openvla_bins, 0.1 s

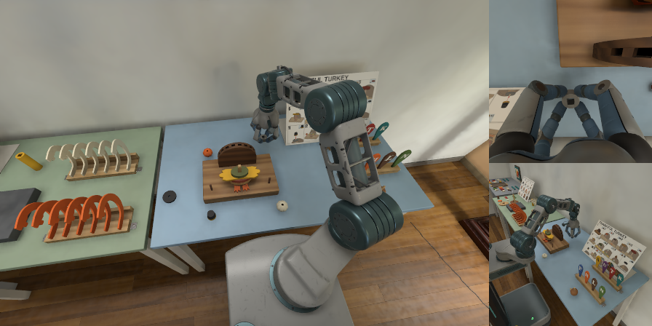R 84 -114 873, 0 58 82, -79 -50 36, 26, tips 0 -22 157, 22 0 157, 0 24 158, -23 0 157. Base. Head -7 54. Camera 742, 0 -59 -81

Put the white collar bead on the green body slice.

125 132 110 128 129 129 18 128 128 128 128 128 128 128 128 128 128 128 128 128 128 128 128 128
